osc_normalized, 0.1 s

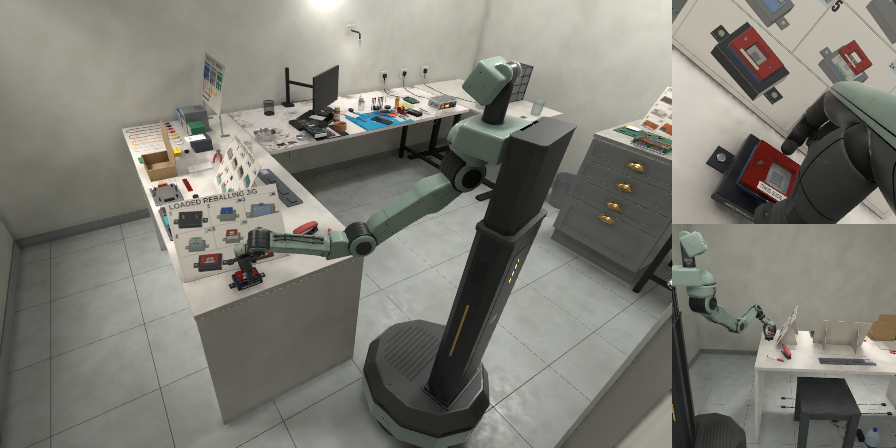R 551 570 40, 2 0 -100, 98 -22 2, 41, tips 19 13 149, 20 93 150, 8 53 81, -13 50 72. Base. Camera -406 1074 1019, 57 -58 -58, -69 -72 4

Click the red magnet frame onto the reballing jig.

[-0.003, -0.004, 0.004, 0.000, 0.000, 0.000, 0.32, 0.000, 0.000, 0.000, 0.000, 0.000, 0.000, 0.000, -0.002, 0.020, 0.000, 0.003, 0.007, 0.000, 0.000, 0.000]
